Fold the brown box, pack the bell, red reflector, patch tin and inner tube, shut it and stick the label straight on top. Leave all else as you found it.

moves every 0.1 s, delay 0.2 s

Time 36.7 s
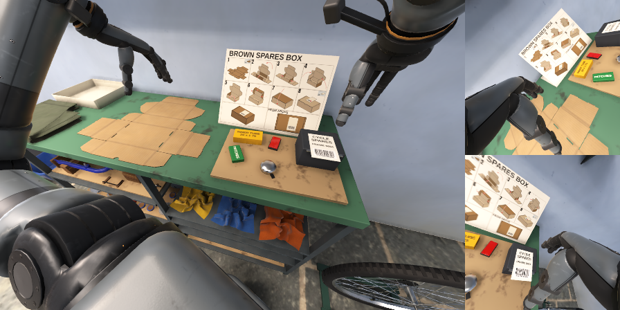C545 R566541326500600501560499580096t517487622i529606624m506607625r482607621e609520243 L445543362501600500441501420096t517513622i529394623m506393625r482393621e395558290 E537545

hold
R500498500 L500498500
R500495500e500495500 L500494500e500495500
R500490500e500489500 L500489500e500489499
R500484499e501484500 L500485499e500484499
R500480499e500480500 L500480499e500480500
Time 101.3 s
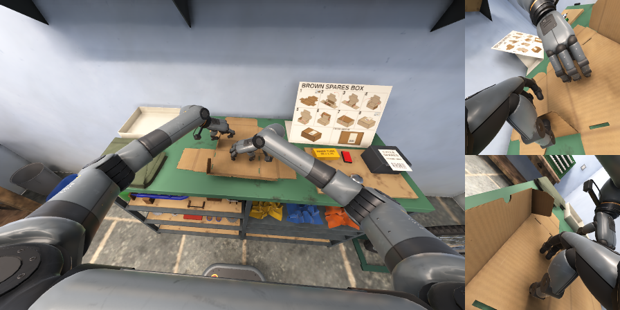C550 R517649370501598520401497516064t515507623i527589624m506586625r484587621e591597287 L494643396508597524404514477027t519484607i527423609m506456575r487460567e430588304 E504550

L514519502
L509516502
R504522496 L505510502t499500500
hold
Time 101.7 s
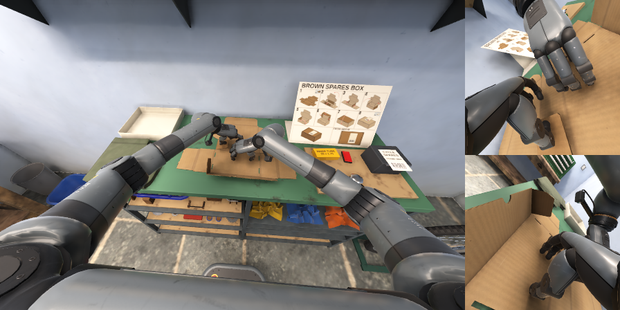C550 R517649370501598519401497516064t515507623i527588624m506586625r484587621e590597287 L502649395508597524404514477029t518485608i527423609m506456575r487460567e434590304 E504550

hold
R506509496i500498501m500501500 L497493501499503501500
R508495495496500497500t502500501i500499501m500502500r500501500 L494482498499506503500
R509475496497501498500t501497501i500499501m500504500r500503500 L491473492499505502500
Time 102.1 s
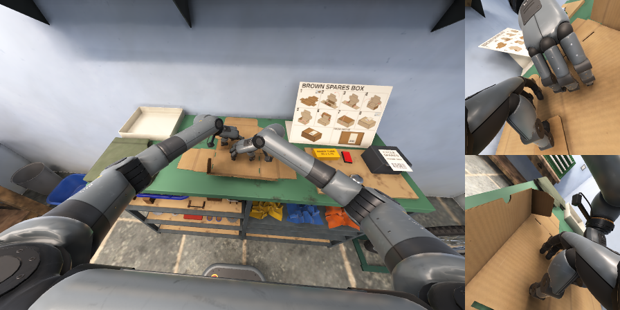C550 R517649370501598520401497516064t515506623i527588624m506586625r484587621e591597287 L503651395508597524404514477028t517485608i527423609m506456575r487460567e436590304 E504550

R508456496498501499500i500501500 L489471484499503501500
R510456492498502499500t500498500 L489476482500502501500t501500500
R513467487498503500500r500501500 L493485484500502501500e481494495
R524481477497504501500 L498496483498503502500
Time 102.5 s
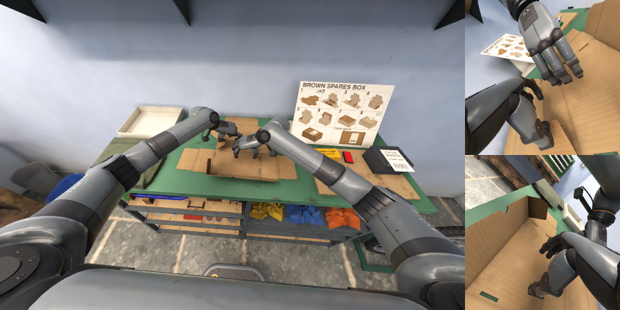C551 R521636366503599515402500518068t517504624i527589625m506589625r484589621e597592285 L499639389506597523402510483028t517485608i527423609m506456575r487460567e425587301 E504550

R534492467496506501500 L502504481498505503500
R538498459495508501500 L505511476498508504500
R539500456495508501500 L505514473498509505500
R539501456495508501500 L505515475498508505500
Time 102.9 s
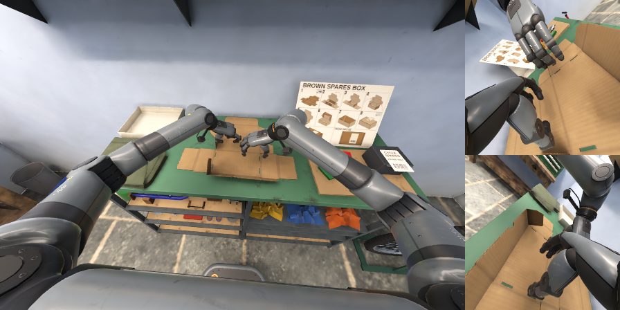C551 R531629357503599512403500524069t517504624i528590625m506590625r484590621e607591277 L498638383505598521401508488029t518485608i527423609m506456575r487460567e421586299 E504550

R537501457495508502500 L504516481498506504500
R536501460495507502500 L503522489498504502500
R533501464496506501500 L501528495
R524501473497505500500 L500524498
